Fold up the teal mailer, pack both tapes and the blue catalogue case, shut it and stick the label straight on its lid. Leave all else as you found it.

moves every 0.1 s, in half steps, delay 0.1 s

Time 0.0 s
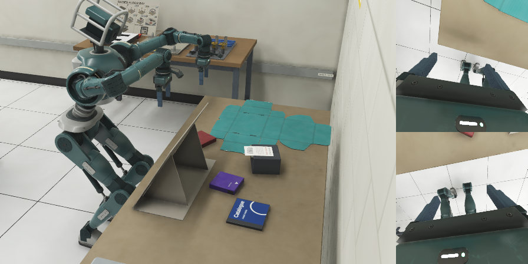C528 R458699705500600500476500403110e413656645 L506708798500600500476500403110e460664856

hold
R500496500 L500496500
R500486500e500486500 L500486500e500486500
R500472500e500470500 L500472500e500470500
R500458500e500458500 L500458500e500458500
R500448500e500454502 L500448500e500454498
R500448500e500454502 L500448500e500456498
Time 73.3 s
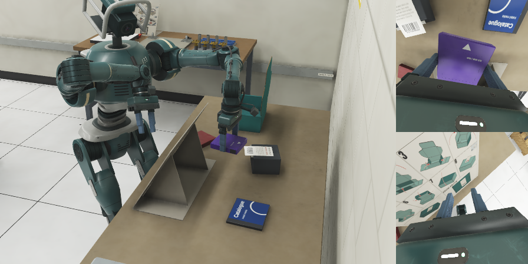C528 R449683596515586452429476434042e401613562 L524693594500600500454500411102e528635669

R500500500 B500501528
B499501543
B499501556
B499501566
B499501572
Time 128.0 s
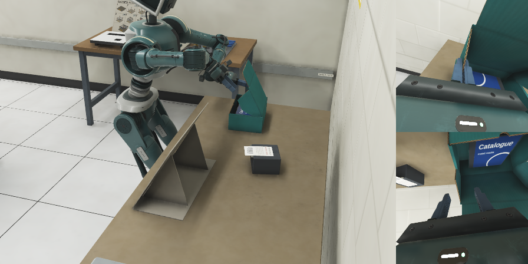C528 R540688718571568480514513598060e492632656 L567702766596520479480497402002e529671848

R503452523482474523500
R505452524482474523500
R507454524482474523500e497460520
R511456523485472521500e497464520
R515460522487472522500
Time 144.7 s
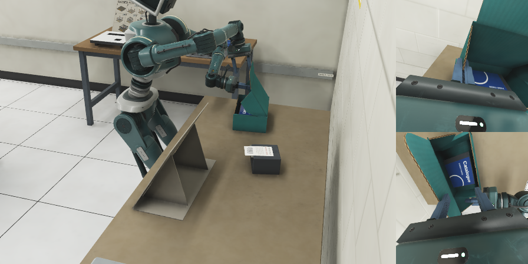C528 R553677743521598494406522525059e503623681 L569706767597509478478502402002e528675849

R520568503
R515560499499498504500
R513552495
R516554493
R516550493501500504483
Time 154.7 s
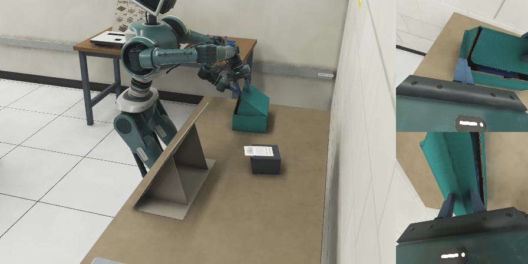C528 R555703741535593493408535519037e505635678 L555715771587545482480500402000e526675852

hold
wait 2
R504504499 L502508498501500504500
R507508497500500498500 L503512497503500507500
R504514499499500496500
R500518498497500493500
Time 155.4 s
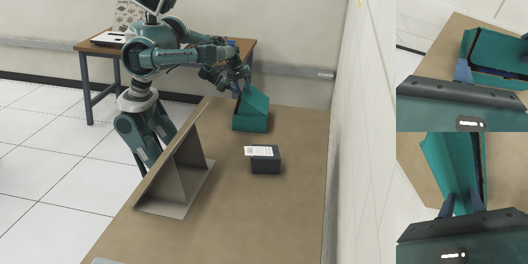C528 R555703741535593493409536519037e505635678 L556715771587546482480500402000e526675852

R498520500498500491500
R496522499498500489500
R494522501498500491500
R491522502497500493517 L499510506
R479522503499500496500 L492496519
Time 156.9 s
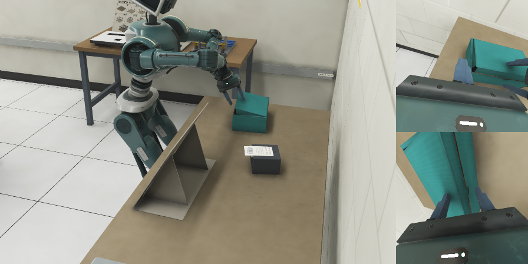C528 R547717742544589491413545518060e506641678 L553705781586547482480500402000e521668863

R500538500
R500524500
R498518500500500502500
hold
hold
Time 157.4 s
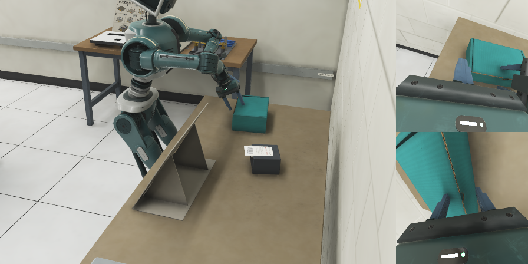C528 R547723742546588491414547518061e507645679 L552705781586547482480500402000e521668863

R498488500 L503508488511508496526e512496491
R498460500 L505514477523518491500
R502426500 L512512468529522488500
R498414498500498502500e490446490 L515508462529522488500
R491426486494486507500e484444480 L522504456529522488500
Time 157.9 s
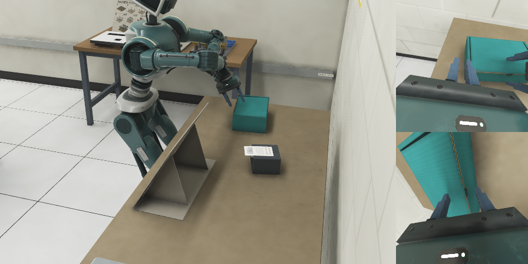C528 R546715742545589491413546518060e506640678 L554707777587546480471514405020e524668859

R482446469489474512500 L529504453529522488500
R475464457488468516500 L532500450530522486500
R468474450488466516500 L533498446530522486500
R465482445489464514500 L536494443530522486500e530480449
R464488442489464514500 L537490437530520486500e531478446
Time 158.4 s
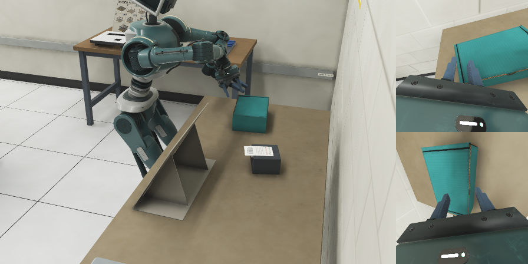C528 R541702734538592492407537495060e500629669 L561707764587541475457542420026e531666849

R462494440489464514500 L536486432530520486500e528478439
R461498440490464516500 L537484428528520486500e526472438
R460500442491464514500 L538480425528520486500
R460502444493464515500 L539478421530520484500
R459504445493464515500 L537476418530520484500
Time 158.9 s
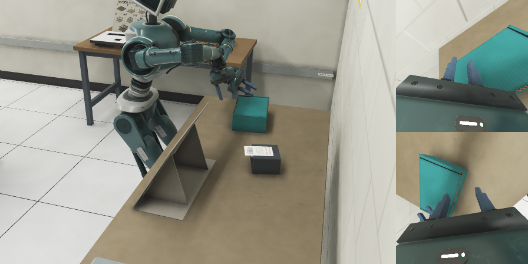C528 R532700719528596495411524462060e489627654 L571704746587538469451567443026e538659833

R459506445493464515500 L537476418528518484500
R459506445493464513500 L536474416528518484500e509468424
R457506445495464513500 L536474416531518482500e505464423
R457506445495462513500 L536472414529518482500e501464426
R459508445497462514500 L535476420526518483500
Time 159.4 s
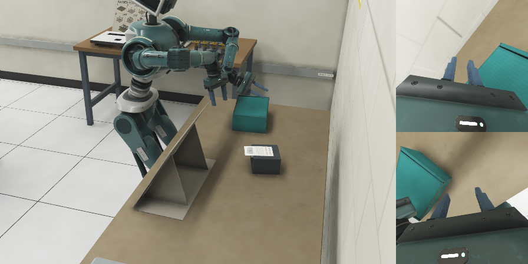C528 R521701705518598497426511434060e476629642 L581697725587534465456585472026e541652813

R459508447497462514500 L522486450517512489500
R457508447497462514500
R457506447499462512500 L500500500
R459506447499462512500e440510476
R459508445499462512500
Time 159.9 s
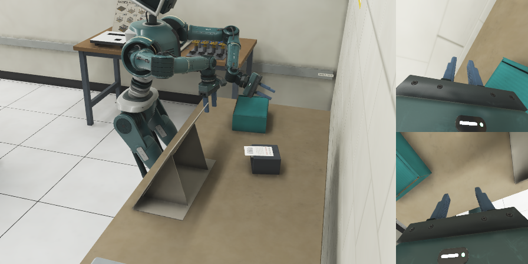C528 R510703691507600499452503412060e460633633 L586694714587532462461591487026e541648804

R460508450499464512500
R474504469500478508500
R491502488
hold
R500500500500500500500
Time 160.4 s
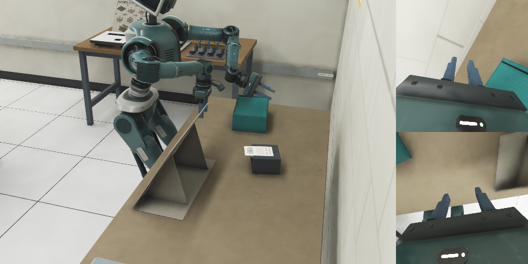C528 R502704681500600500474500404060e449636629 L586694714587532461461591487026e541648804

hold
B500500499
B500496493
B499490482
B498482469
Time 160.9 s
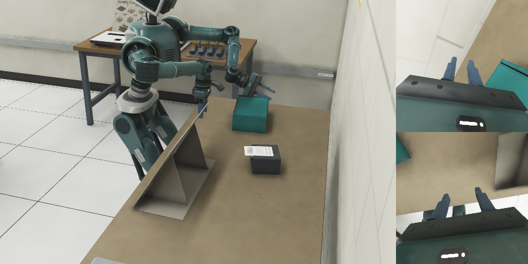C528 R501704679500600500472500404060e448636629 L585694711586532460461591487026e541648803

B496475457
B495470449
B495467443
R500500500 B495466439
B495466439
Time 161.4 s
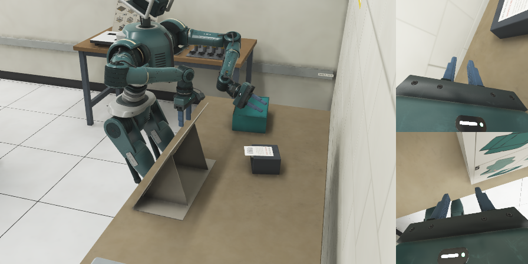C528 R479704656500600500456500410060e421636617 L567694673578532446459591494026e540648775

B495468443
B496472450
B497477460
B498483471
B499491484
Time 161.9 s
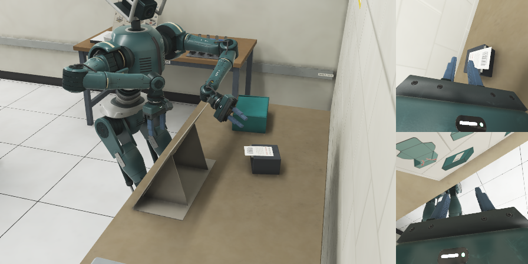C528 R453704637500600500441500419060e387636608 L542694638567532433459591502026e533648740

L502500502500500500500
hold
hold
hold
hold
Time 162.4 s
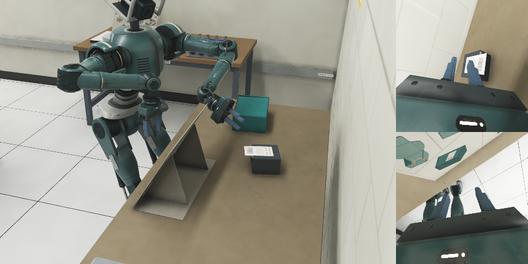C528 R451704636500600500439500420060e382636607 L540694635566532432459591502026e532648736

L498528502
L498556502
L496572501
L496564499e489536487
L498542502
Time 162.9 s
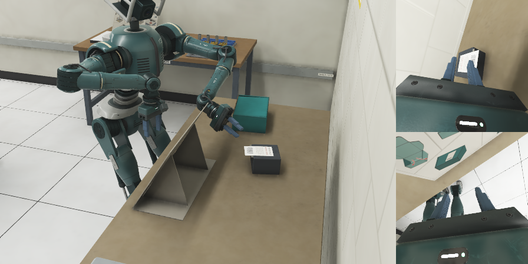C528 R450704635500600500439500420060e382636607 L539705635566532432459591503026e531655734

hold
L500502500
hold
L500502498499500496500
L505520497500500484500
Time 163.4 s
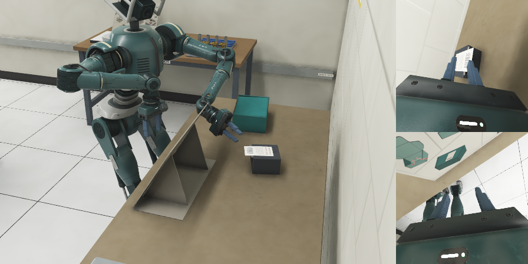C528 R450704635500600500439500420060e382636607 L539708635566531432459591502026e530657733

L508540494498500471500
L508552494498500463500
L509548490496502464500
L517534481497502477500
L527516473500500492486
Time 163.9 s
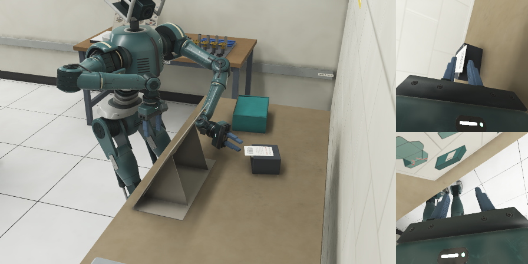C528 R450704635500600500439500420060e382636607 L541719633572512431485599501026e524667728

L526504475e486502482
L519502482500500500500
L509500490
hold
hold
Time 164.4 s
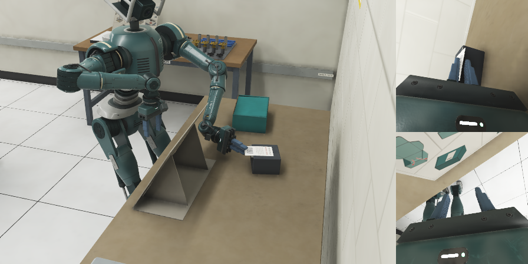C528 R450704635500600500439500420060e382636607 L546720628572510431486599501012e520670725

L502500502500500500488
hold
L500500500
hold
hold
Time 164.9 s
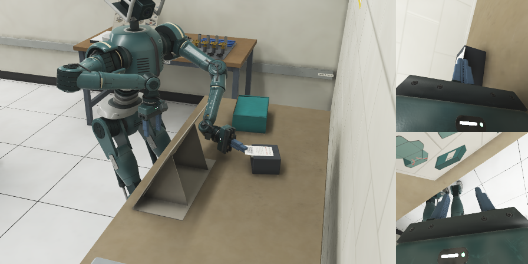C528 R450704636500600500439500420060e382636607 L546719628572509431487599500000e520670725

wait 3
R500500500500500500476 L500492500
L498476500501500504500
L495454503501500506500
L490440508500500508500
L486430515e527444516
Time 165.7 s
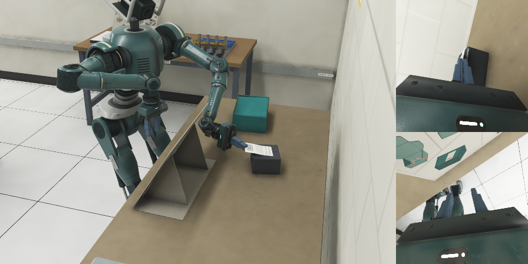C528 R450704635500600500439500420038e382636607 L546715628572511431485599501000e523666726

L481428518
L484428515
L492428508
L500428500e510454509
L503434497e507452506
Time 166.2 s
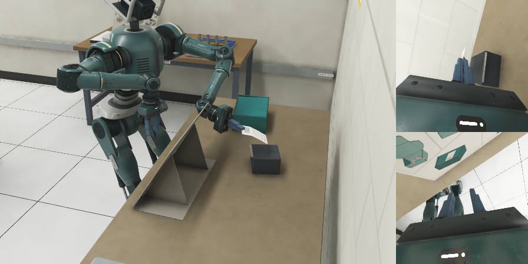C528 R450704636500600500439500420036e381636607 L542696632571513431483599501000e529653731

L501458496e503470505
Le502490502
L500504500
hold
hold
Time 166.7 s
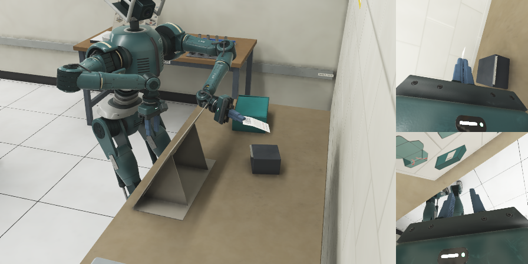C528 R450704636500600500439500420036e381636607 L542687632571513431483599501000e530647731

hold
L500500500 B499501504
B498505514
B496509528
B494513543
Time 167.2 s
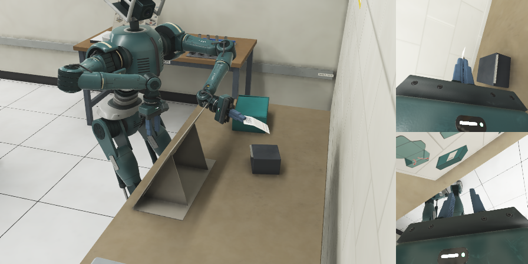C528 R452704636500600500441500420036e384636608 L544687634573513432483599500000e530647734

B491517556
B489520566
B488522572
B488522575
B488522575
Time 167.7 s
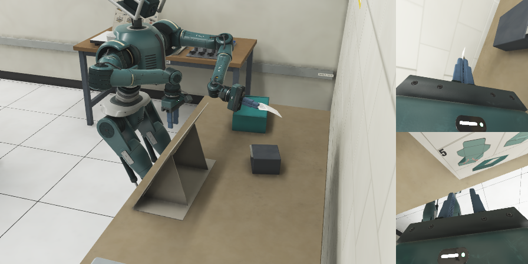C528 R473704655500600500458500409036e412636613 L564687672585513449483599497000e529647766

B488521571
R500500500 B489519564
B491516555
B494513542
B496508528
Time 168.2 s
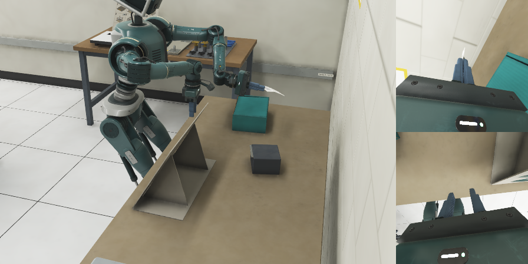C528 R492704683500600500482500402036e443636626 L576687720595513470484599493000e520647804

B498504512
hold
hold
hold
hold
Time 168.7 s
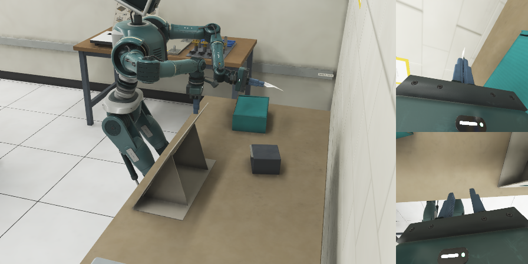C528 R495704688500600500486500401036e449636630 L577687730596513475485599492000e517647811

hold
hold
R538492521499500496500 L483512502500514500500
R575484542498502489500 L467524503500530500500
R594482554497502487500 L461530509500536502500
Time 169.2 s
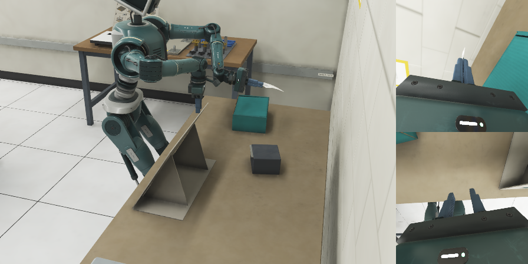C528 R500703691502600500486500401036e451635631 L575688730594513469484599493000e517647812

R595482553497502487500 L459528507500536502500
R593480550497502487500e574478554 L456528504502536500500e497500551
R591480550499504485500e565478556 L456530504500538500500e495502548
R593480552499502485500 L457528507500538500500
R593482552497502485500 L455528506500536500500
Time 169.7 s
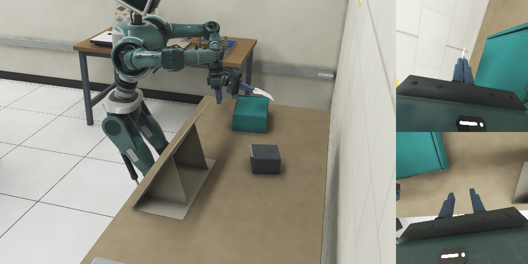C528 R524698705514599497484499401036e472629645 L564696732579513440482598499000e516648826

R593482550497502485500 L455528506500536500500
R593480550497502485500 L457528507498534500500
R591480550499502487500 L472518504500522500500
R591480552499502487500 L489506502
R591482550499502485500 L498498500500502500500
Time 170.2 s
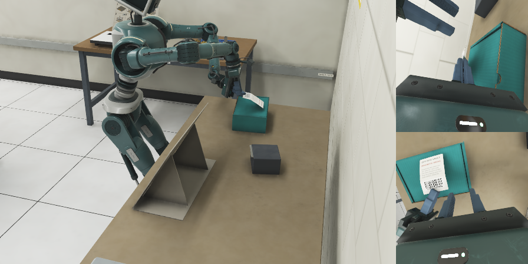C528 R548693718525597495482499402036e486628661 L554702733561514422483598504000e513653838

R593480550497502485500 L500500500
R593480550497502485500
R588484547499502487500
R567508530500502492500
R546532513499500496500
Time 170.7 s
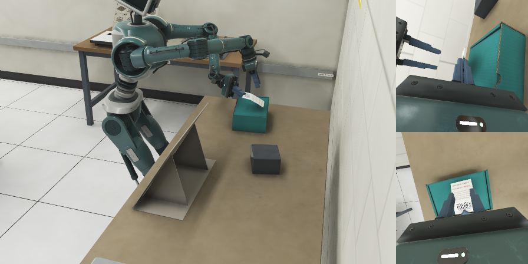C528 R571689731535593493480500402036e496630682 L554702734561513422483598504000e513653838

R528552496
R515558489
R507542489
hold
hold
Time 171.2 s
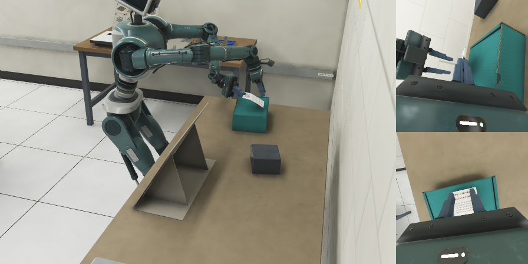C528 R577700730536593492480500402036e499637687 L554702733561513422483598504000e513653838

hold
R498512502 L497512503500502500500
R496526501 L494522507e498514502
R491538502 L497528505500502500500e498518500
R489540502 L498528502e499520496
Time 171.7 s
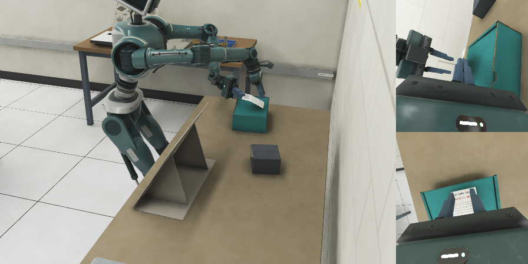C528 R576703731536593492480500402036e499638687 L554705734560513421483598504000e513654839

R487548501 L496532501e499524494
R487548501e500514498 L491532502e499520496
R489546504 L489530502e499518496
R491540502 L491524502
R496534501 L496516501
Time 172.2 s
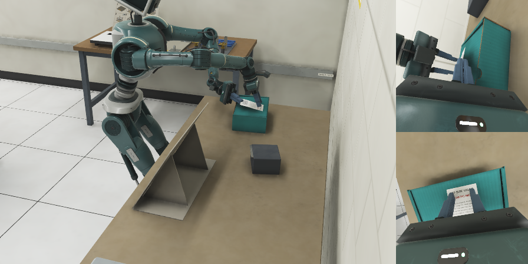C528 R573715731536593493480500402036e499643686 L552712735560513421483598504000e513659837

R498524500 L500506500500500500510
R500518500 L500498500
L500496500
R500516500 L494496509
R498512500 L483496521e489506530
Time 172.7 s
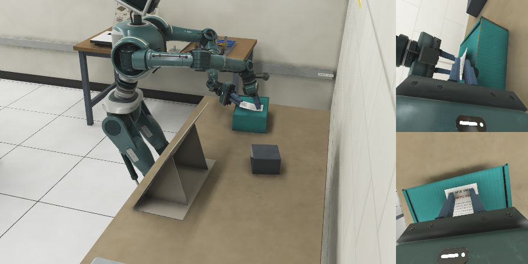C528 R573717731537593493480500402036e499644687 L552713735560513421483599504010e513661837

R494498501 L473496539e480510553
R485484503 L464492551
R463484508 L464478549
R446494512 L471466536
R455518510 L483476519
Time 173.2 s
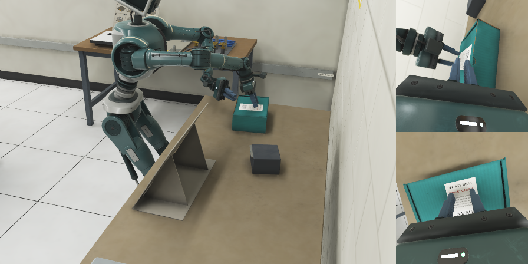C528 R567715732537593493480500402036e499642684 L544710745560513421483598504010e508661849

R479530503 L494492507
R494524501
R496512501 L502500500500500500534
R491496502500500502500
R483482504
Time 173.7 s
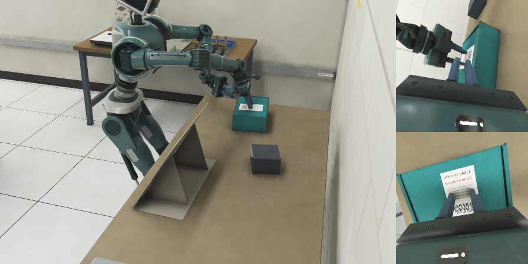C528 R563718733537592492480500402036e498641682 L542708747560513421483598504018e507659853

R463482508
R448496511
R459520507
R481530504
R496524501
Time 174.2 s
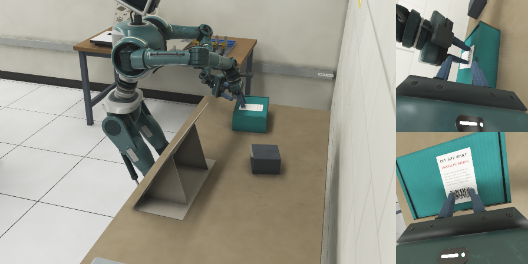C528 R554718735537593492480500402036e497639679 L542708747560514421483598504044e507659853

R498510502
R500486502
R502456500
R508422500
R511406496
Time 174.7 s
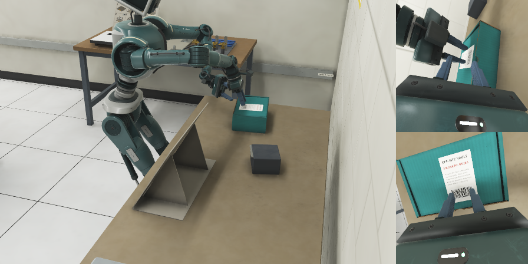C528 R554712735537593492480500402036e497637679 L542708747560513421483598504044e507659853

R519402496
R521410497 L500502500
R513442499
R504478499
hold
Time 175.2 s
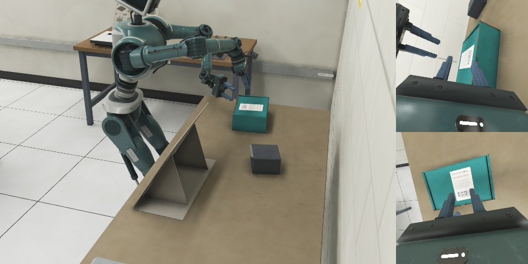C528 R558692734537593492480500402036e494628678 L542708747560513421483598504044e507659853

hold
hold
hold
R500502500
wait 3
R480476481500500500540 L486478536500500500536
R458450462500500500540e468462450 L473456572e447484586
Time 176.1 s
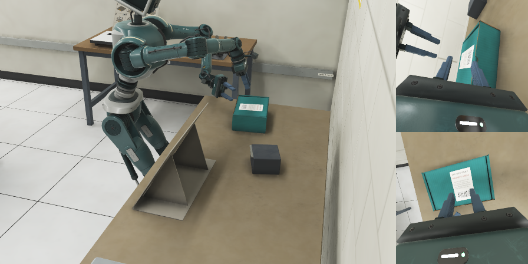C528 R558692734537593492480500402036e494628678 L542708747560514421483598504044e507659853

R445438453500500500540e457456439 L470444587e427476602
R446450457500500500534e459466445 L474446576e431472585
R468474470 L487466546
hold
hold
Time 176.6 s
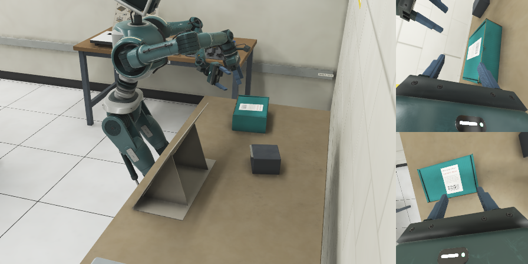C528 R547681724537592492480500402073e486620666 L536696764560514421483598504080e492653872

hold
hold
hold
R500500500 L500500500
hold
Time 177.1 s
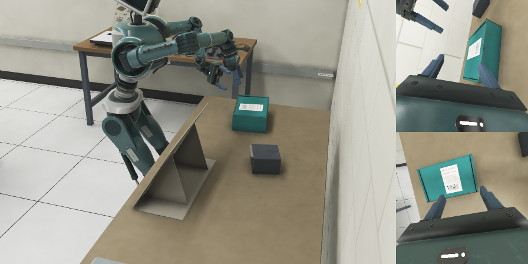C528 R547681724537593492480500402080e486620666 L536696765560514421483598504080e492653873

hold
hold
hold
hold
hold
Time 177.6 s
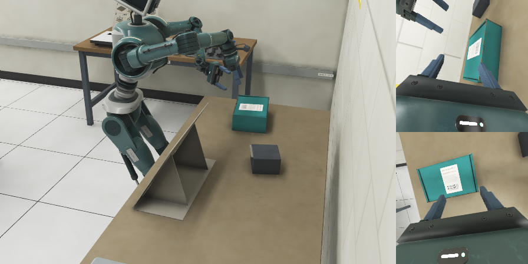C528 R547681724537593492480500402080e486620666 L536696765560514421483598504080e492653873

done
